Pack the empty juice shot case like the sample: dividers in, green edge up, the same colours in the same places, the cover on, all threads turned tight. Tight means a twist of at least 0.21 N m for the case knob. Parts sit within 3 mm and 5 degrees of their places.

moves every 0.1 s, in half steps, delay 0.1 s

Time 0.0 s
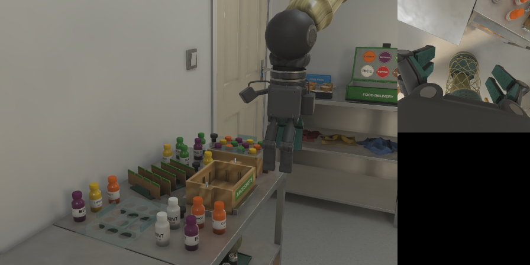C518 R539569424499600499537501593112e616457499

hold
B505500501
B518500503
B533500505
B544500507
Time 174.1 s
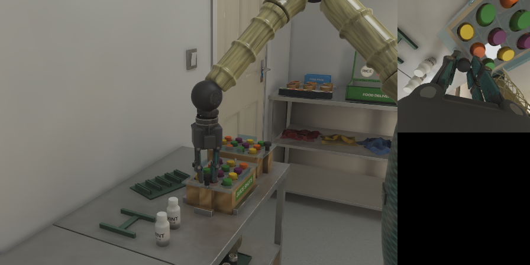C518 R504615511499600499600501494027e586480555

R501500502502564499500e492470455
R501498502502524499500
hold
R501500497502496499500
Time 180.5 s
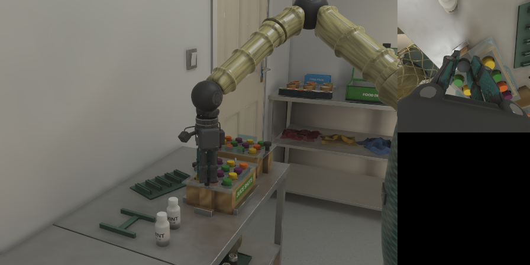C518 R504615511499600499501501600027e588500575

R502500499500610500500e495456464
R502500499501612497500
R501500502499612498500e493454456
R500500500502612499500e493454452
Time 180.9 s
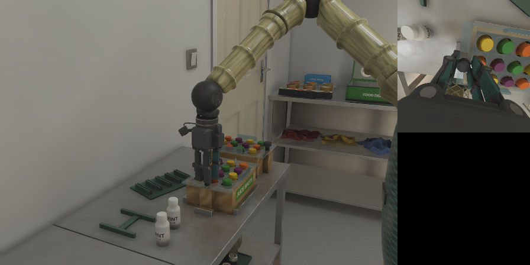C518 R504615511499600499574501567027e587490566

R502500499502610499500
R500500500502612499500e490448438
R500500500502604499510
R501500502502566499500
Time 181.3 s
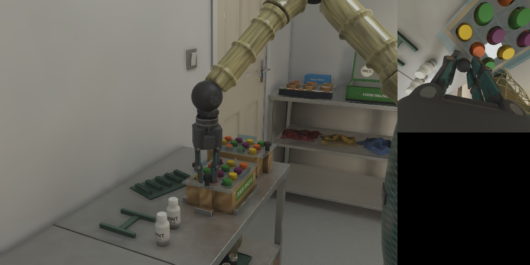C518 R504615511499600499599501490027e585480554

hold
hold
R500500500500496500500
R501500497500484500500
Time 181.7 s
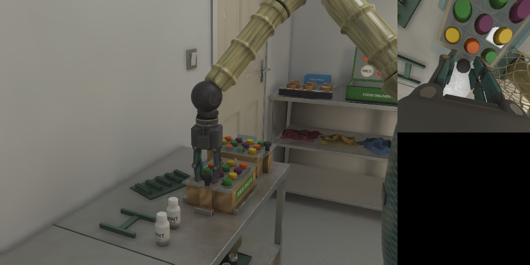C518 R504615512500600500596500471037e585478551

R501500497500464500500e503520528
R499500498500432500500
R500502500500406500500e508548559
R500500500500394500500
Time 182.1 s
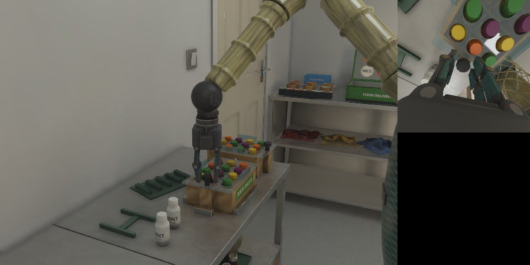C518 R504615511499600500600501509037e586485560

R500500500500392500500e509552556
R499500498500392500500
R499500498500392500500e505548545
R499500498500394500500
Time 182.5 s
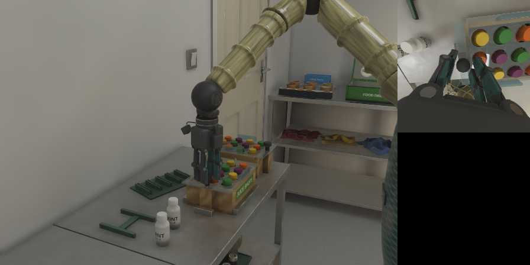C518 R504615511499600500562501579037e588495571

R500500500500394500500e506544537
R500500500500392500500
R500500500500390500500e502544530
R499500498500392500500
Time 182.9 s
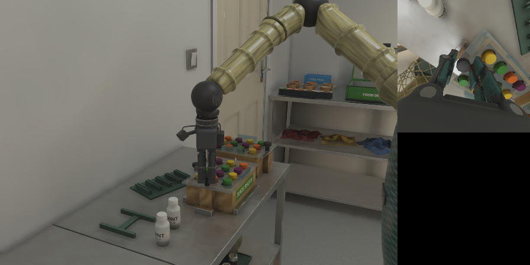C518 R504615512499600500486500599037e589504578

R501500497500394500500e501538524
R501500497500394500500
R500500500500396500500e501532520
R500500500500396500500
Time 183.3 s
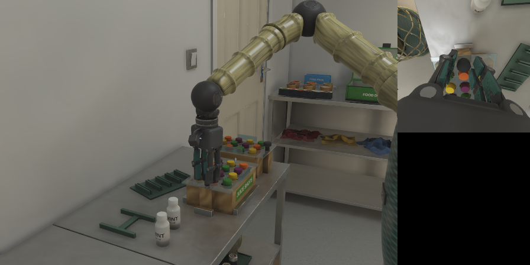C518 R504615511500600500419500559037e589511583

R500500500500396500500e502530517
R501500497500396500500
R499500498500398500500e501530515
R500500500500396500500
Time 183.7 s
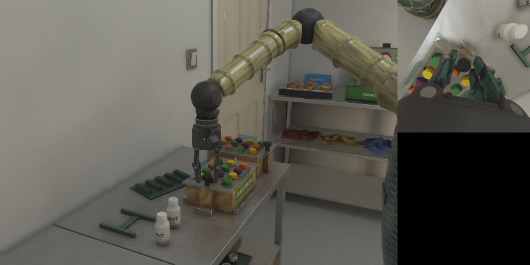C518 R504615512500600500400500495037e589516585

R500500500500398500500e502526512
R501498497500398500500
R501500497500396500500e501524511
R500500500500398500500
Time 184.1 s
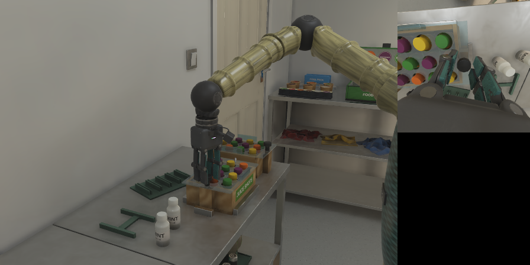C518 R504615511500600500440500420037e589522588

R500500500500398500500e501522511
R499500498498398501500
R499500498500396500500e500522509
R500500500500412500500
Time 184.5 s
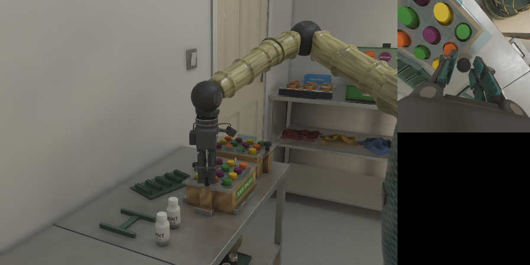C518 R504615512500600499512499401037e589527590

R499500498500452500500
hold
hold
R500500500500500500484
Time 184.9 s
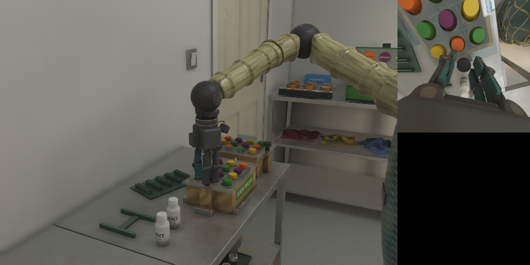C518 R504615511500600500542500409037e589528590

hold
hold
hold
hold
R500498500500502500492
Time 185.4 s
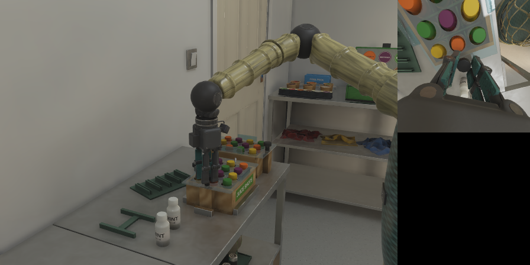C518 R504615511500600499542500409027e589528590

hold
hold
R500498500500542500500e502496499
R500498500500584500500
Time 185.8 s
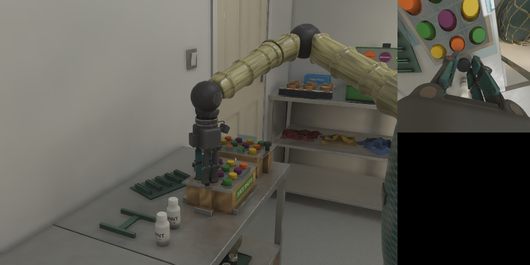C518 R504615512500600499538499408027e589527590

R502498499500602500500e501482493
R502498499500606500500
R502498499500606500500e497480490
R502498499500608500500
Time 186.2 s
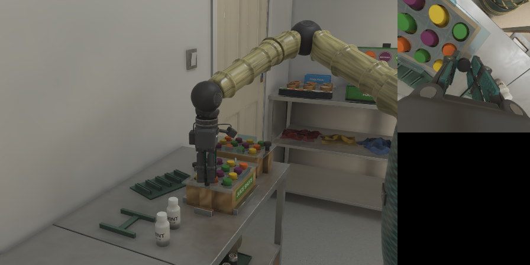C518 R504615512499600499474499403027e590524589

R502498499500606500500e500478491
R502498499500604500500
R500498500499606498500e498476488
R500498500499606498500e498478488
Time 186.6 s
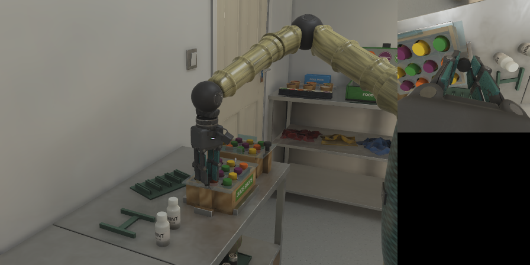C518 R504616512499600499408499460027e589518586

R499498498500606500500
R499498498502606499500e496472484
R499498498501606497500
R500498500499606498500e498470483
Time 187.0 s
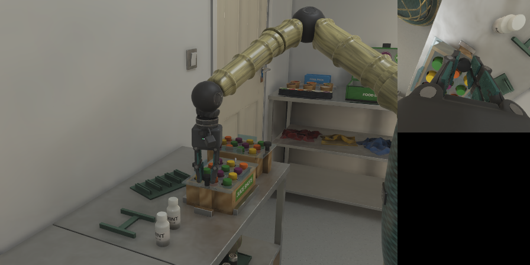C518 R504616512499600499408499538027e589512583

R500498500500606500500e497470481
R500498500500606500500
R500498500499606498500e497466477
R500498500499608498500e496466475
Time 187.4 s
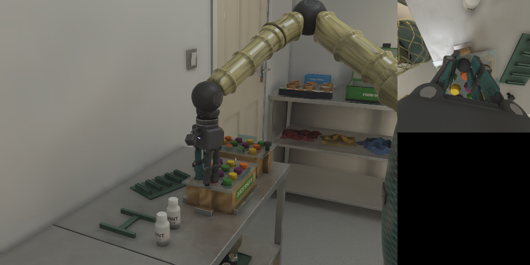C518 R504616511499600499462500593027e589505579

R500498500499606498500e497466472
R500498500500604500500e496464471
R500498500500606500500
R500498500502608499500e494456463
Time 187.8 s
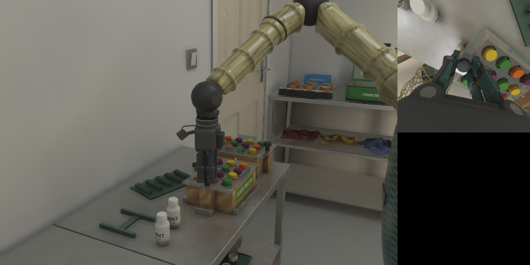C518 R504616511499600499539501592027e588496572

R500498500502612499500
R500498500502612499500e493452452
R500498500501612497500
R501498502501612497500e491448439
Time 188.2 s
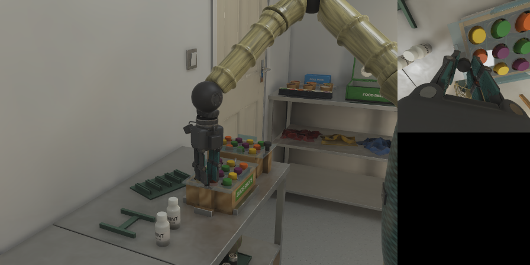C518 R504616511499600499591501542027e587489565

R501498502502606499510e490448438
R501498502502568499500
R500498500502526499500
hold
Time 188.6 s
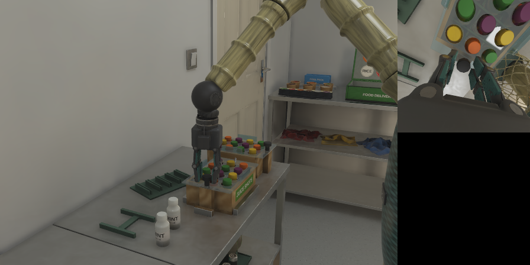C518 R504615512499600499596501472037e585479554

hold
R502500499500484500500
R502502499500466500500
R500502500500436500500e504534543
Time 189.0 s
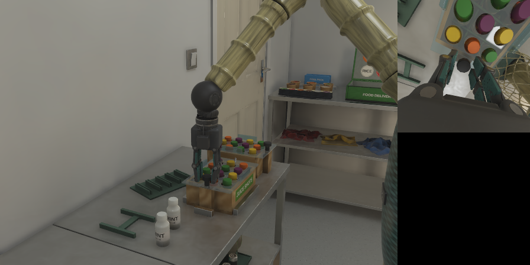C518 R504615511499600500598501479037e585481555

R499500498500408500500
R500500500500394500500e509552556
R502500499500392500500e508554554
R500500500500392500500e505552549
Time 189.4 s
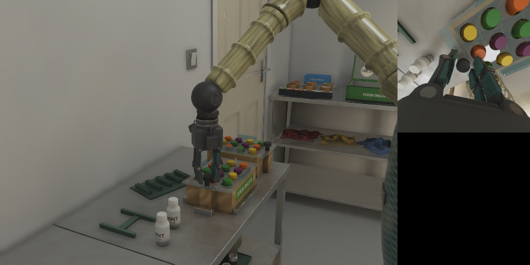C518 R504616512499600500589501545037e587491567

R499500498500392500500
R499500498500392500500e503544537
R499500498500392500500e506546537
R500500500500392500500
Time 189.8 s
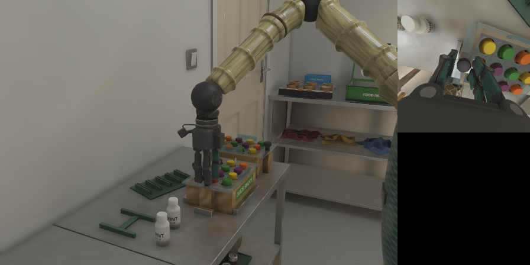C518 R504615511500600499528501596037e588501575

R500500500500392500500e503540528
R501498497500394500500
R501500497500392500500e502538526
R500500500500392500500
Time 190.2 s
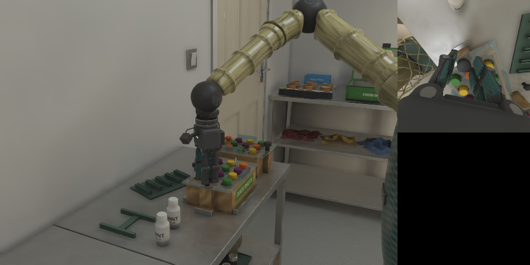C518 R504615512500600500450500587037e589509581

R500502500500396500500e500532518
R499500498500398500500
R499498498500396500500e502530517
R499500498498396501500
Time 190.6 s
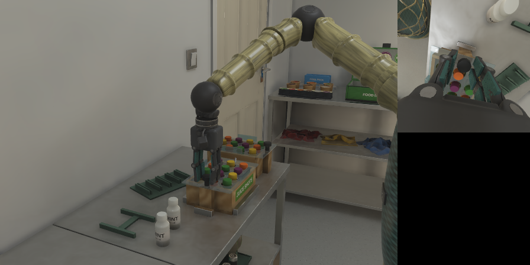C518 R504616512500600500407500536037e589513583

R500502500498398501500e503528514
R500500500500396500500
R501498497501396502500e501524511
R501498497501396502500
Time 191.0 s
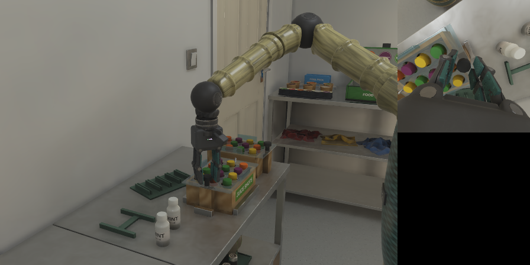C518 R504616512500600499413500451037e589520587

R500500500500398500500e499528512
R500500500500398500500
R500502500500396500500e500522509
R499500498500396500500
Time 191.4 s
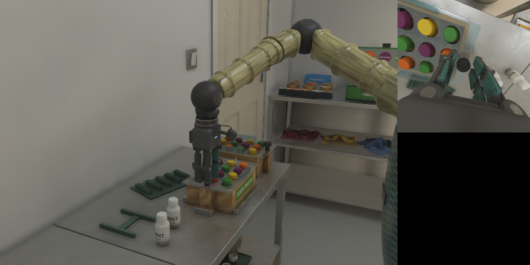C518 R504616512500600499472499404037e589525589

R499498498500398500500e500520509
R502500499500412500500
R500500500500448500500
hold
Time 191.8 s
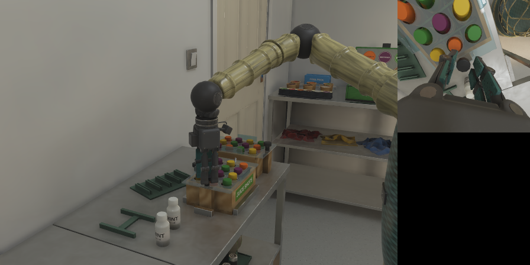C518 R504616512500600499535500406037e589528590

hold
R502500499500500500484
hold
R500500500
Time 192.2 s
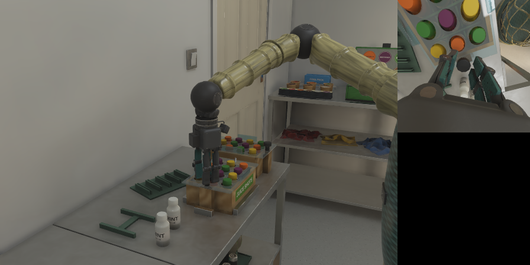C518 R504616511500600499542500409037e589528590

hold
hold
R499500498500502500492
hold
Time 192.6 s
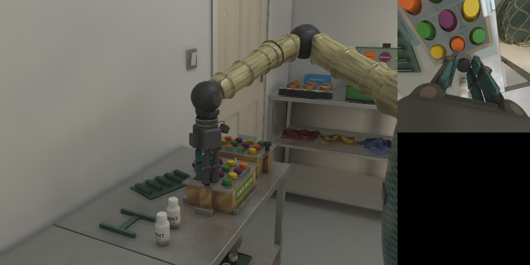C518 R504616512500600499542500409027e589528590

R499500498500500500500
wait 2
R499500498500542500500e503498501
R499500498500584500500
R499500498500600500500e502482495
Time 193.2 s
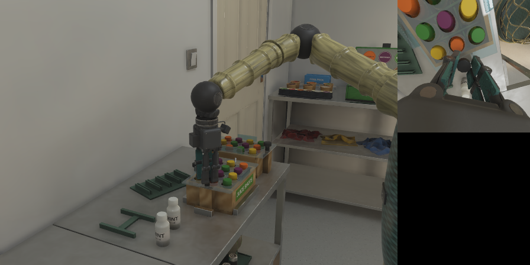C518 R504616512500600499522499402027e589527590

R499500498500600500500
R499500498500602500500e502482495
R499500498500606500500
R499500498500590500500e499484494
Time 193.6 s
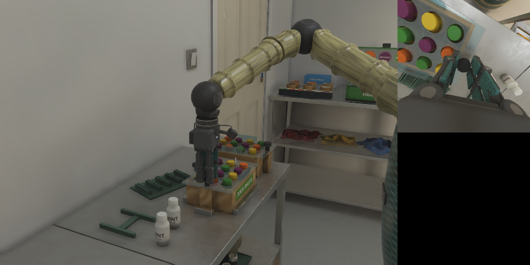C518 R504616512500600499458499409027e590524589

R500500500500562500500
R500498500500542500500
R500498500500536500500
R499498498500534500500
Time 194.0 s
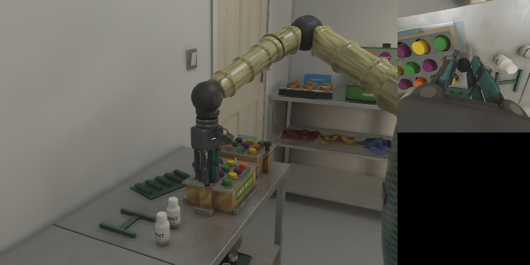C518 R504616512499600499418499442027e589520587

R499498498500534500500e498496496
R499498498500542500500
R500498500500566500500e499488494
R500498500500592500500
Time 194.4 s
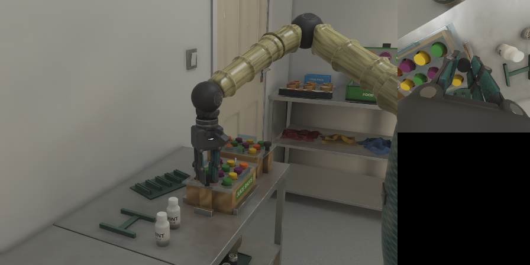C518 R504616512499600499405499468027e589519586

R500498500500604500500e500474487
R500498500500606500500
R500498500499606498500e499472485
R500498500499608498500e498472483
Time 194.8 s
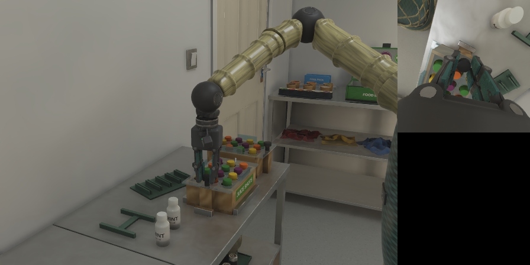C518 R504616511499600499412500548027e589512583

R500498500500606500500e499468480
R500498500500606500500e498468479
R500498500499608498500
R500498500499604498500e496466475
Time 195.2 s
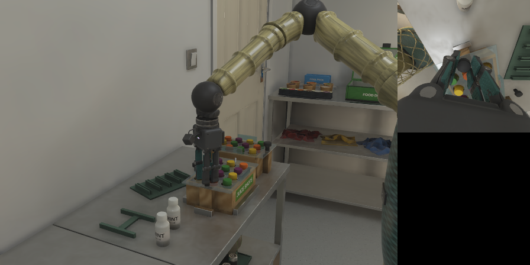C518 R504616511499600499474500597027e589504578

R500498500499604498500e496468475
R500498500500606500500e497464472
R500498500500608500500
R500498500500610500500e497456463
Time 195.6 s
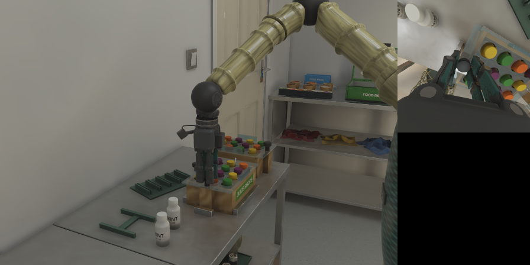C518 R504616511499600499550501587027e588496572

R500498500500612500500
R500498500500612500500e493452452
R500498500501610497500
R500498500501612497500e490450442
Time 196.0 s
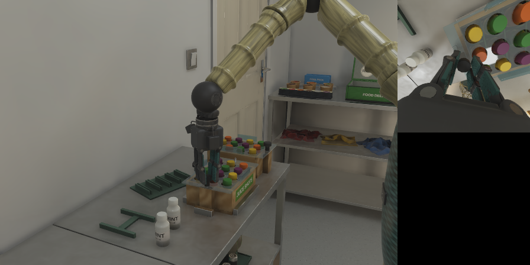C518 R504616511499600499598501521027e586486562

R500498500502588499510
R500498500502542499500
hold
hold
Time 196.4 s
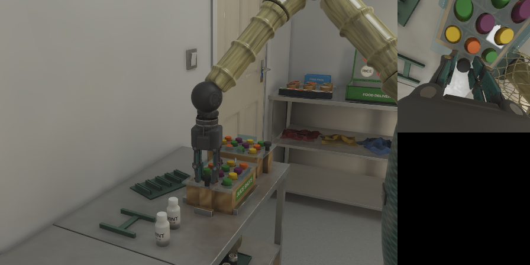C518 R504615511499600499596500471037e585481555

R500500500500490500500
R502502499500476500500e503514519
R502502499500450500500
R500502500500418500500e506540546
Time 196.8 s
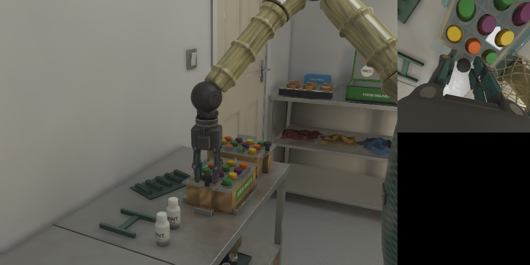C518 R504616511499600499598500480037e586482557

R499500498500398500500e507550557
R500500500500394500500
R500500500500392500500e506548546
R501500497500392500500
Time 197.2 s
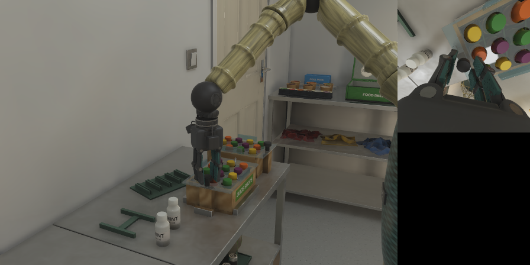C518 R504616512500600500583501556037e587494569

R500500500500392500500e505546540
R500500500500392500500
R499500498500394500500e505542531
R499500498500392500500
